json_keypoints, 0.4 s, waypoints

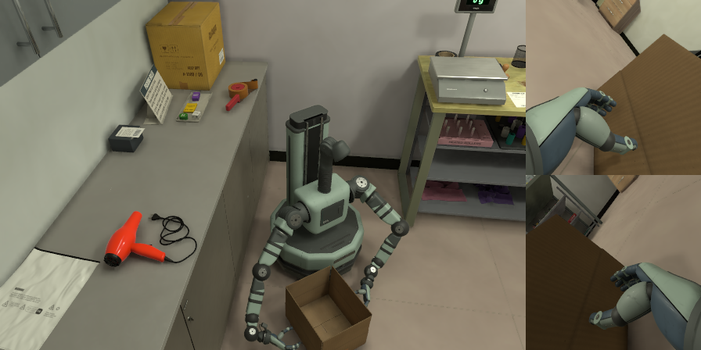R 446 -432 109, 5 100 -1, 94 -5 -34, 62, tips 13 2 104, 18 77 105, 3 76 105, -11 77 102. L 453 -83 113, -3 -100 0, -94 3 34, 62, tips 12 -2 104, 18 -76 105, 3 -76 105, -11 -77 102. Base. Camera 1232 -957 1895, -68 35 -64, 49 87 -4
{"right": {"points": [440.2, -552.3, 110.1, 407.4, -430.6, 123.3, 484.0, -434.3, 95.3], "thumb": [12.8, 2.2, 104.3], "index": [17.6, 76.6, 105.5], "middle": [3.0, 76.2, 104.8], "ring": [-10.8, 76.6, 102.2]}, "left": {"points": [457.3, 37.3, 113.2, 414.7, -81.2, 127.5, 491.6, -84.0, 99.3], "thumb": [12.4, -1.8, 104.3], "index": [17.6, -76.4, 105.3], "middle": [3.4, -76.2, 105.0], "ring": [-10.7, -76.9, 102.3]}, "base": [0.0, 0.0, 0.000]}

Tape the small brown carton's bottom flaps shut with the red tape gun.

{"right": {"points": [432.3, -517.0, 81.5, 400.5, -394.9, 94.0, 477.4, -399.5, 66.2], "thumb": [12.8, 2.4, 104.3], "index": [17.5, 76.3, 105.4], "middle": [3.0, 76.4, 104.8], "ring": [-10.8, 76.7, 102.2]}, "left": {"points": [454.1, 15.4, 83.9, 411.0, -102.8, 99.5, 487.9, -106.2, 71.2], "thumb": [12.4, -2.2, 104.3], "index": [17.5, -76.3, 105.3], "middle": [3.5, -76.2, 105.0], "ring": [-10.7, -76.5, 102.2]}}
